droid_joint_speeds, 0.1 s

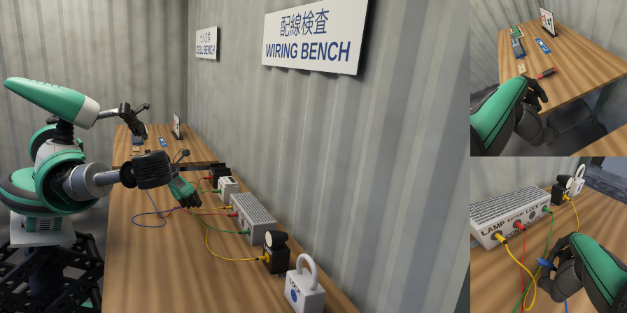R joints 134 53 -120 131 -112 102 -15, 478 -241 67, 41 4 -91, 10 -100 0, 1, tips 22 34 106, 19 57 108, 6 45 63, -10 43 56, -22 42 51. L joints 150 85 -118 121 -119 92 -70, 512 406 172, 40 -15 -90, -34 -94 0, 15, tips 17 -26 107, 17 -68 108, 6 -44 74, -10 -40 66, -21 -39 59. Torso joints 175. Base. Camera -32 -1244 625, 54 79 -30, 84 -55 5

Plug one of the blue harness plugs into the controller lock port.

[-0.07, 0.39, -0.15, -0.32, -0.19, -0.01, -0.10, 1.00, 0.000, 0.000, 0.000, 0.000, 0.000, 0.000, 0.000, 0.000, 0.000, 0.000, 0.000, 0.000, 0.000, 0.000, 0.000, 0.00, 0.00, 0.00, 0.00, 0.00, 0.00, 0.00, 0.84, 0.000, 0.000, 0.000, 0.000, 0.000, 0.000, 0.000, 0.000, 0.000, 0.000, 0.000, 0.000, 0.000, 0.000, 0.000, 0.000, 0.000, 0.000, 0.00]
